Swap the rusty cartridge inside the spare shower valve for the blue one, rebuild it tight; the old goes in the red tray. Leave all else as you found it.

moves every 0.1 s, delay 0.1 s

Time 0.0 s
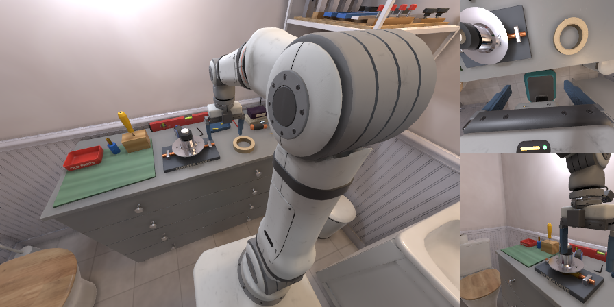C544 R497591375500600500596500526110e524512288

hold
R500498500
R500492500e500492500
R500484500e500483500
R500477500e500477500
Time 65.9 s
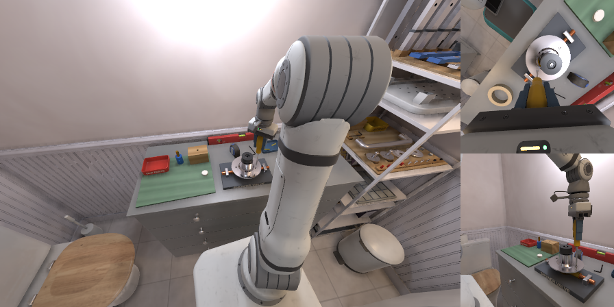C544 R535616385500600500411500546027e529515302

R500502500500485500500
hold
hold
R500500500
R500498500500503501500
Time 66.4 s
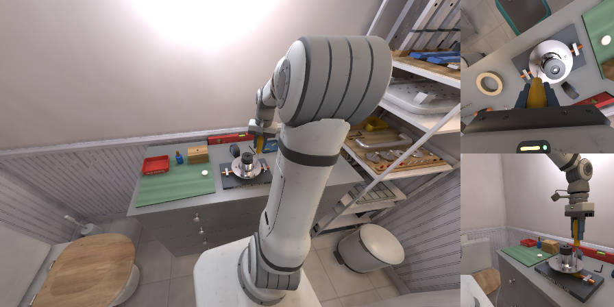C544 R535616385500600500403500525027e529515302

R500498500500523501500
R500498500501546500500
R499499500501558500500
R499499500500560500500
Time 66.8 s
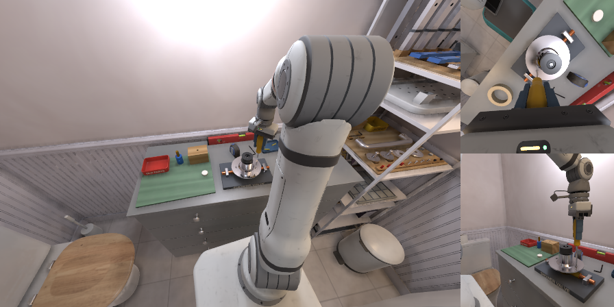C544 R535616385500600500423500563027e529515301

R500499500500560500500
R500500500500560500500
R500500500500560500500
R500500500500560500500
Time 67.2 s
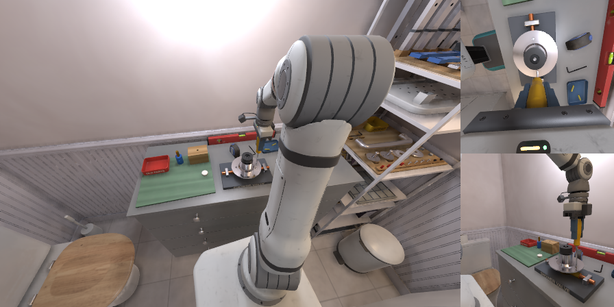C544 R535616385500600500498500600027e529515301

R500500501500560500500
R500500500500561500500
R500499500500561500500
R501499500500560500500
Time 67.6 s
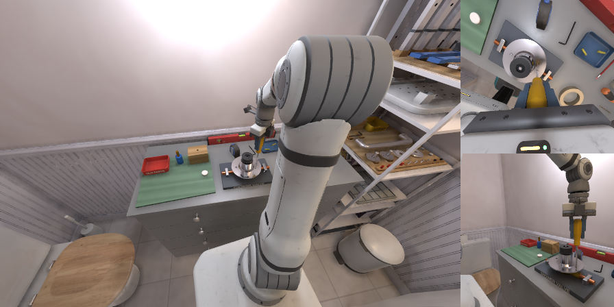C544 R535616385500600500575500566027e529515302

R501499500500560500500
R501500500500560500500
R500500500500561500500
R500500500500561500500
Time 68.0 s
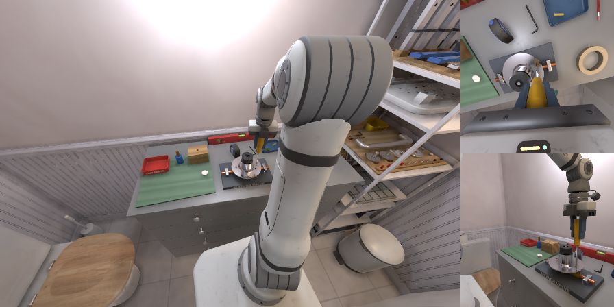C544 R535615385500600500599500485027e529515302

R500500500500560500500
R501500500500560500500
R501500499501560500500
R500499499501561500500
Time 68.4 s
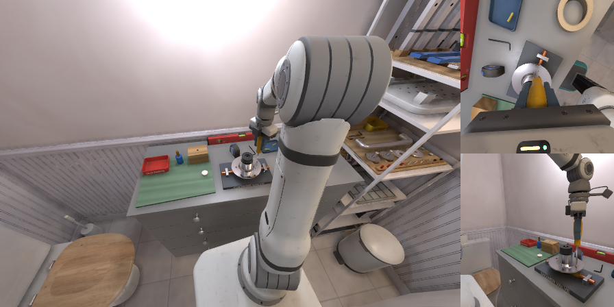C544 R536616385500600500553500415027e529515302

R500499499500561500500
R500500500500556500500
R500503500500536500500
R500504500500510500500
